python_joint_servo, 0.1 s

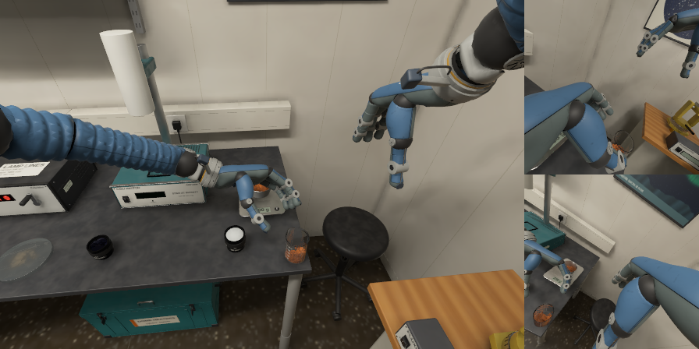R joints 163 -17 -21 131 93 -27 -93, 569 -332 365, 0 0 -100, 100 0 0, 154, tips 26 -17 196, 37 167 199, 7 168 200, -22 168 194. L joints 94 17 48 76 20 -39 -51, 605 -110 144, -62 -54 -57, -65 76 -1, 107, tips 27 -8 198, 37 -141 200, 7 -141 200, -22 -141 194. Torso joints 408. Camera 107 -9 702, 77 -8 -63, -10 -100 0
right.servo_j([2.851, -0.300, -0.375, 2.285, 1.628, -0.478, -1.626])
right.gripper.move(0.154)
right.move_thumb(0.026, -0.017, 0.196)
right.move_index(0.037, 0.167, 0.199)
right.move_middle(0.007, 0.168, 0.200)
right.move_ring(-0.022, 0.168, 0.194)
left.servo_j([1.646, 0.299, 0.837, 1.326, 0.341, -0.688, -0.896])
left.gripper.move(0.107)
left.move_thumb(0.027, -0.008, 0.198)
left.move_index(0.037, -0.141, 0.200)
left.move_middle(0.007, -0.141, 0.200)
left.move_ring(-0.022, -0.141, 0.194)
torso.move(0.408)

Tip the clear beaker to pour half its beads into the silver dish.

right.servo_j([2.851, -0.301, -0.375, 2.286, 1.629, -0.478, -1.627])
left.servo_j([1.732, 0.313, 0.816, 1.313, 0.334, -0.762, -0.827])
